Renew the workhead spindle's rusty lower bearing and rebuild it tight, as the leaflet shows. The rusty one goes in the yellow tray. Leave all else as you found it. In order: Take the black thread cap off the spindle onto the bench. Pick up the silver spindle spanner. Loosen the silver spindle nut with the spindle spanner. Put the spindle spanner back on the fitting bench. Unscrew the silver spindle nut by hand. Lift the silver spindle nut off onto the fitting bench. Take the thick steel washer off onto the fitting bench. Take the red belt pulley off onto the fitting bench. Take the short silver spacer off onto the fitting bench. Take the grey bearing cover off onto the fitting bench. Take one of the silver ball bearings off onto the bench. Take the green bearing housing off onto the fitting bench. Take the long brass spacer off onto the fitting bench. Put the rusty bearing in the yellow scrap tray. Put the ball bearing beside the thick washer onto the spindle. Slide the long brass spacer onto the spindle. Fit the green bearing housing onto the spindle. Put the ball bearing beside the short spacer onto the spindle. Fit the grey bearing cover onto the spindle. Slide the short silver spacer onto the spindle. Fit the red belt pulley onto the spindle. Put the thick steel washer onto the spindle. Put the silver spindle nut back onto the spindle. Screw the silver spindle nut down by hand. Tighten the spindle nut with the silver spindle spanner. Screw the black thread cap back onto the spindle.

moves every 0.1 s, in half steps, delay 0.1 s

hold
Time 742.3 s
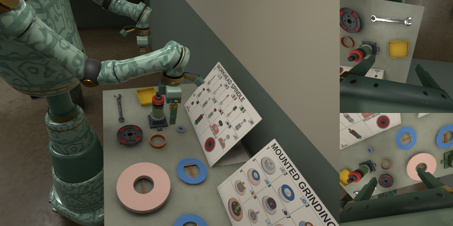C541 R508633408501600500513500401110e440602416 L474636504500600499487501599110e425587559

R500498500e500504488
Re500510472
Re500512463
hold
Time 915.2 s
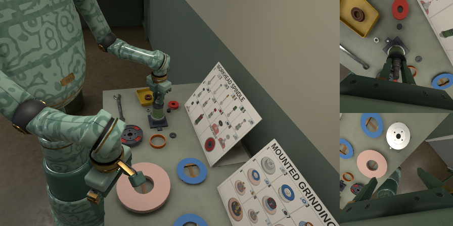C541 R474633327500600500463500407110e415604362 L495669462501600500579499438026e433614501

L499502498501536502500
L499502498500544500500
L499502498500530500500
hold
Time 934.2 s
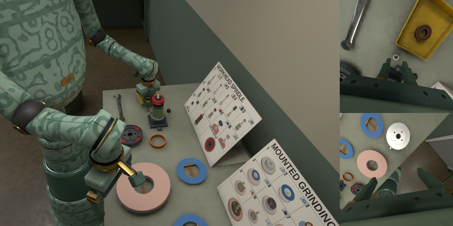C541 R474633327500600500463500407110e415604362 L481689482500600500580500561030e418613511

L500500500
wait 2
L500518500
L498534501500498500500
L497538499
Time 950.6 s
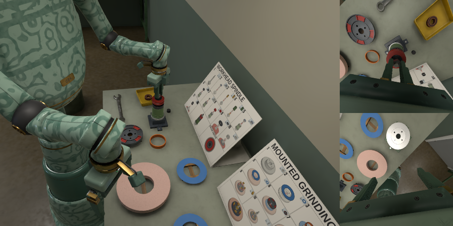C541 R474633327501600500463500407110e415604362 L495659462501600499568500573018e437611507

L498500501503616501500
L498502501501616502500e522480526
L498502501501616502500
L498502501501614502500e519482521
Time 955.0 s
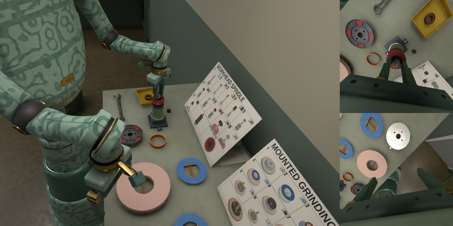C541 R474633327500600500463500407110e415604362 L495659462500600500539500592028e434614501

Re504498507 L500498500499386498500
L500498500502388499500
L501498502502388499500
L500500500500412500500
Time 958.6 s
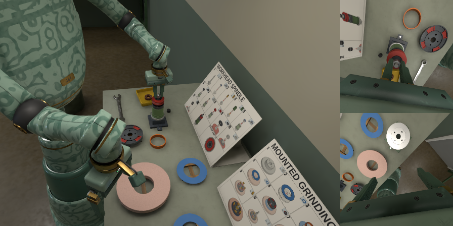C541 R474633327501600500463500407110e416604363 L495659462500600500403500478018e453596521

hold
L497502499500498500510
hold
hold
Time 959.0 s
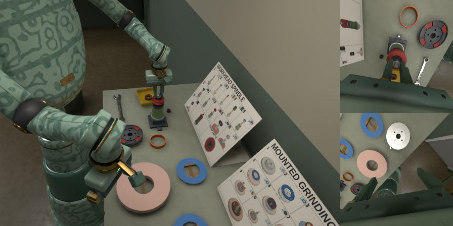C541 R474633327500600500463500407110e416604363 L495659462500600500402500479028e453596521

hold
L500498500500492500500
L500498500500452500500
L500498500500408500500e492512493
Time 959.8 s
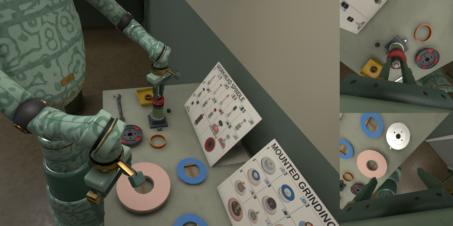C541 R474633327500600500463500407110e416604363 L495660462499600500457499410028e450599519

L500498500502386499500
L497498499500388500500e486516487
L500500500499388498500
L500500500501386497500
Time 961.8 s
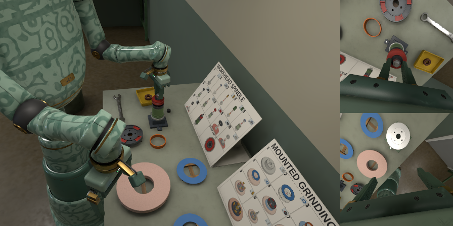C541 R474633327500600500463500407110e416604363 L495660462500600500436500576028e427618486

hold
hold
hold
L501498502500508500500
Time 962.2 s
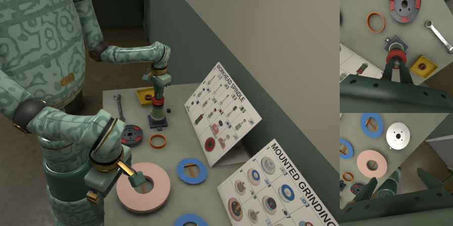C541 R474633327501600500463500407110e416604363 L495660462500600500432500574018e427618485

L503498501500550500500
L502500499500592500500
L500500500500610500500
L500500500501614502500
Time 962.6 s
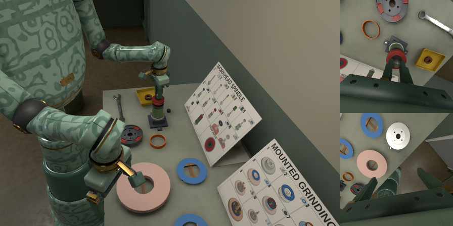C541 R474633327501600500463500407110e416604363 L495660462501600500473500596018e431616495

L500500500501614502500
L500500500501614502500
L500500500501614502500e527480540
L500500500501614502500
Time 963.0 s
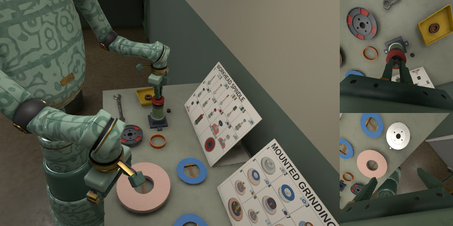C541 R474633327501600500463500407110e416604363 L495660462501600499565500576018e437611506

L500500500501614502500
L500500500501612502500e524480525
L500500500501612502500
L500500500501614502500
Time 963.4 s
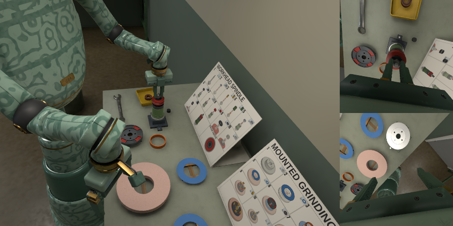C541 R474633327501600500463500407110e416604363 L495660462500600499600500510018e442607513

L498500501501614502500e517482518
L498500501501612502500
L498500501501612502500
L498502501501614502500e516486512
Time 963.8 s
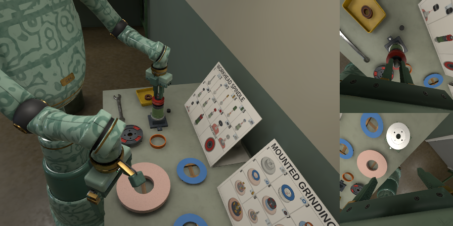C541 R474633327501600500463500407110e416604363 L495660462500600500572500430018e446602517

L498502501501614502500
L498502501501612502500
L498502501501612502500e514488508
L498502501501614502500
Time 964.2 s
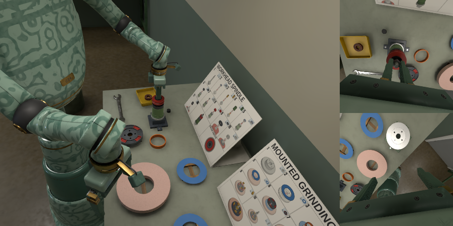C541 R474633327500600500463500407110e416604363 L495660462500600500493500400018e450599520

L498502501501614502500
L498502501501612502500e511490503
L498502501501612502500
L498502501501606502500
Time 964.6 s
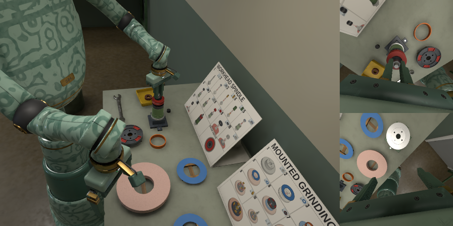C541 R474633327501600500463500407110e416604363 L495660462500600499419500441018e452596521

L498502501501564502500
L498502501501522502500
hold
hold
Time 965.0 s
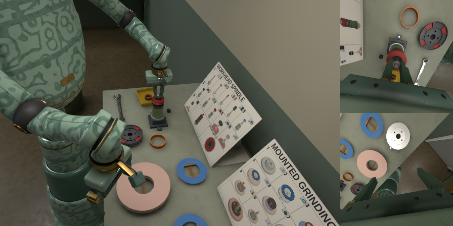C541 R474633327500600500463500407110e416604363 L495660462500600499402500478018e453595522

L498502501501498502510
hold
hold
hold
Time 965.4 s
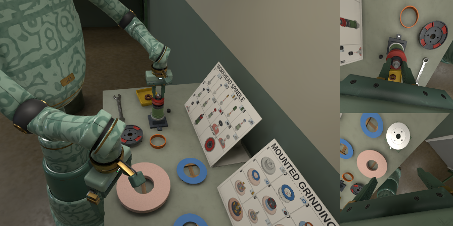C541 R474633327500600500463500407110e416604363 L495660462500600500403500477028e454595522

L499498498500492500500
L499498498502452499500e490510494
L500498500502408499500
L498500501499390498500
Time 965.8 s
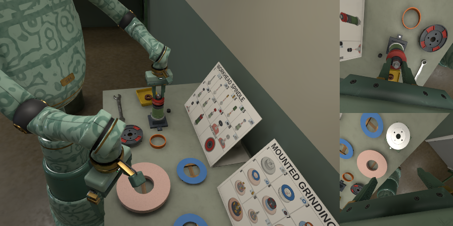C541 R474633327501600500463500407110e416604363 L495660462500600500412500453028e452597521

L500500500499388498500e485514495
L500500500502386499500
L500500500502386499500
L500498500501388497500e485516490
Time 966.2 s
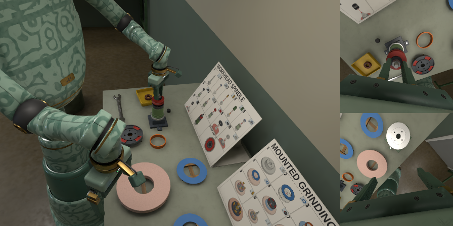C541 R474633327500600500463500407110e416604363 L495660462500600500479500402028e450599519

L497498499499388498500
L498500501500386500500
L500500500502386499500e484518484
L502500499502388499500
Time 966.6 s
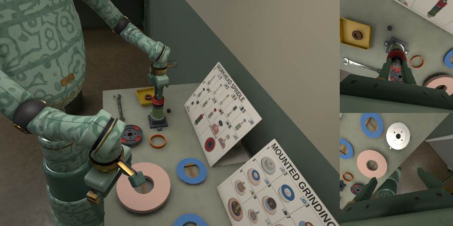C541 R474633327501600500463500407110e416604363 L495660463500600499561500421028e446603517

L499498498499388498500e482518480
L498498501499386498500
L500500500502386499500
L500500500502388499500e480522473
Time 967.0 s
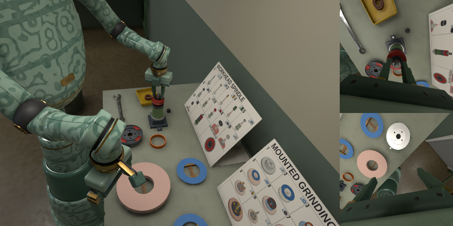C541 R474633327501600500463500407110e416604363 L495660462500600499600500496028e442607513

L500500500500388500500
L499500498499386498500
L500498500501386497500e475522464
L500498500502388499500
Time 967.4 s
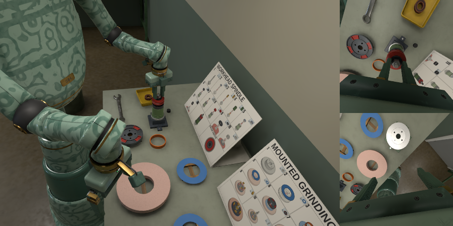C541 R474633327500600500463500407110e416604363 L495660462501600500567500574028e436612506

L500500500500388500500
L500500500499386498500
L500498500501386497500e470520441
L500498500502386499500
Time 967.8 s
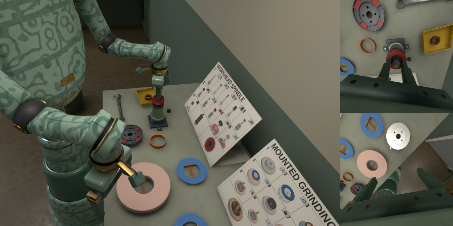C541 R474633327500600500463500407110e416604363 L495660462500600500486500599028e431616495

L498500501500396500500
L500500500502436499500
L500500500502478499472
hold
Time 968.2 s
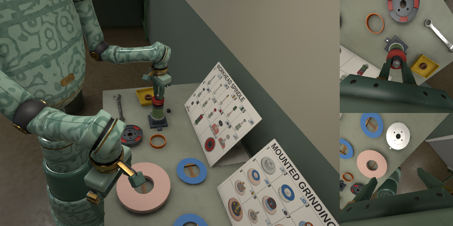C541 R474633327501600500463500407110e416604363 L495660462500600500432499573028e427618485

hold
L500498500
L500498500500508500500
L500498500500548500500
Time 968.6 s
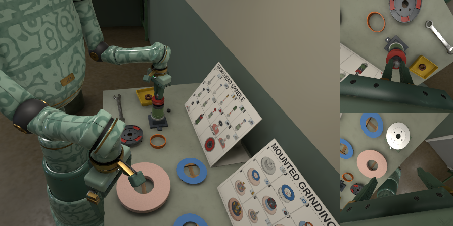C541 R474633327500600500463500407110e416604363 L495660462500600500432499573018e427618486

L500498500500592500500
L500498500500610500500
L500498500501614502500
L500500500501614502500
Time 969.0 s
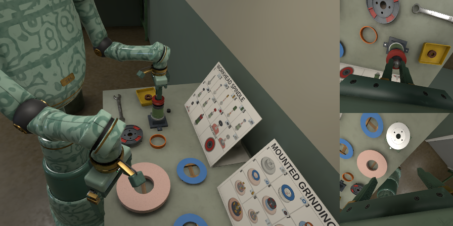C541 R474633327500600500463500407110e416604363 L495660462501600500493500600018e432615499

L498500501501614502500
L498500501501614502500
L498500501501614502500
L498500501501614502500e525480527
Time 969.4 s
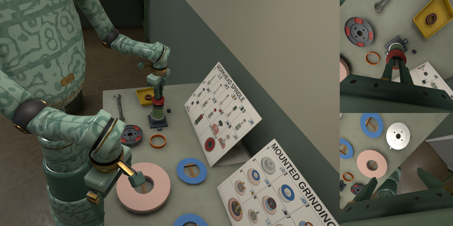C541 R474633327500600500463500407110e416604363 L495660462501600499572500569018e439610509

L498500501501614502500
L498500501503612501500
L498500501503612501500e521482520
L498500501501614502500
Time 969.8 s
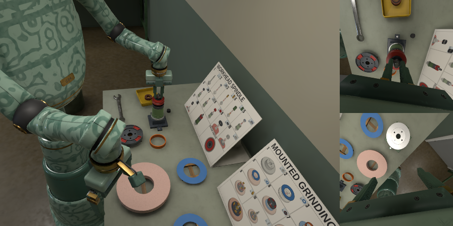C541 R474633327500600500463500407110e416604363 L495660462500600499599500489018e444605514

L498500501501614502500
L498500501501612502500e516484512
L498500501501612502500
L498500501501614502500
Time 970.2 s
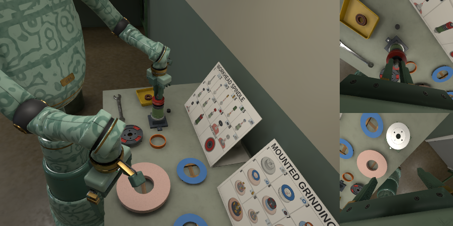C541 R474633327501600500463500407110e416604363 L495660462500600499556499417018e447601518

L498500501501614502500e514488508
L498500501501612502500
L498500501501612502500
L498500501501614502500e512488505
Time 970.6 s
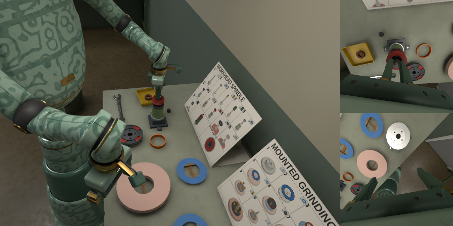C541 R474633327500600500463500407110e416604363 L495660462500600500472500404018e451598520

L498500501501614502500
L498500501501612502500
L497500499501604502500
L497500499501566502500e506498499
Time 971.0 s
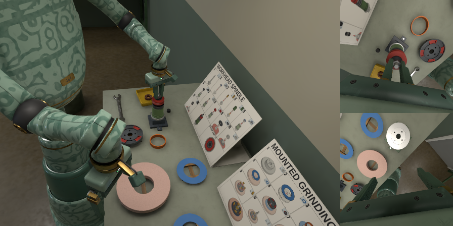C541 R474633327500600500463500407110e416604363 L495660462500600500409500458018e453595522

hold
L497500499
hold
L497500499501500502510
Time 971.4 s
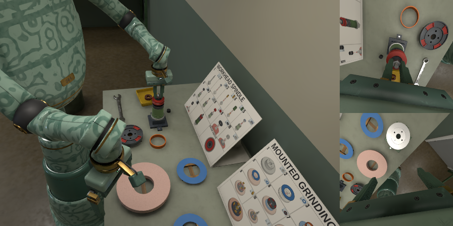C541 R474633327500600500463500407110e416604363 L495660462500600500403500477018e453595522

hold
L500500500500492500500
L500500500500450500500
L500498500500408500500
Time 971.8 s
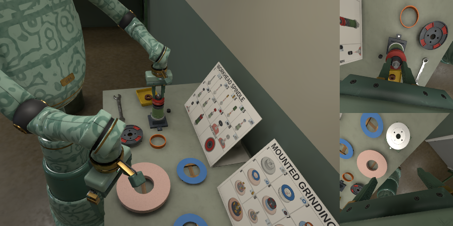C541 R474633327501600500463500407110e416604363 L495660462500600500405500470028e453596521

L500498500501390497500e487514494
L500500500501386497500
L500500500502386499500
L500500500500388500500e485516490
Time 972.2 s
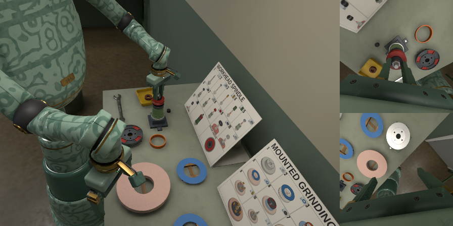C541 R474633327500600500463500407110e416604363 L495660462500600500459500409028e451598520

L500500500501388497500
L500498500501386497500
L500498500500386500500e484516488
L500500500500388500500
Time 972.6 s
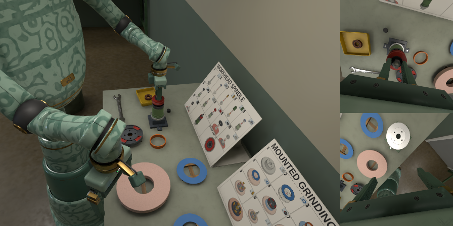C541 R474633327500600500463500407110e416604363 L495660462500600499543499410028e447602518

L497500499502388499500
L499498498502386499500e480518482
L500498500501386497500
L500500500501386497500
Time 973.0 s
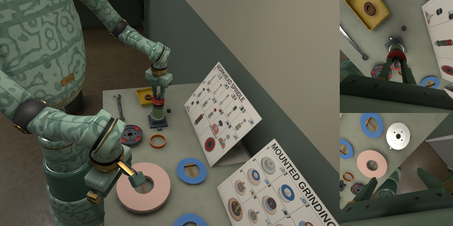C541 R474633327501600500463500407110e416604363 L495660462500600500597500475028e443606514

L500500500500388500500e479522475
L500500500500388500500
L500500500502386499500
L500498500501386497500e476522466
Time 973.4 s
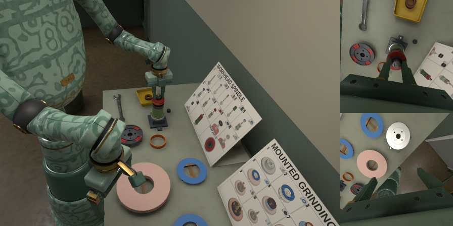C541 R474633327500600500463500407110e416604363 L495660462500600500581500558028e439610508

L498498501499388498500
L500498500499388498500
L500500500502386499500e473520446
L500500500502386499500
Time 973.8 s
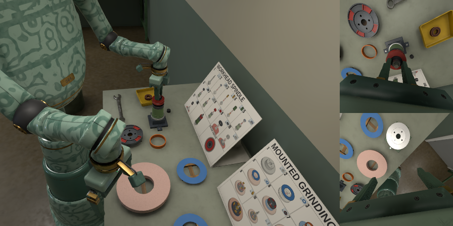C541 R474633327501600500463500407110e416604363 L495660462500600500508500600028e432615499

L500500500499388498500
L500500500499396498500
L498498501502436499500
L500498500502478499472
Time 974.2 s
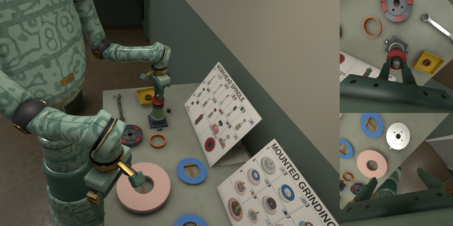C541 R474633327500600500463500407110e416604363 L495660462500600500434500575028e427618487

hold
L500500500
hold
L500500500500508500500
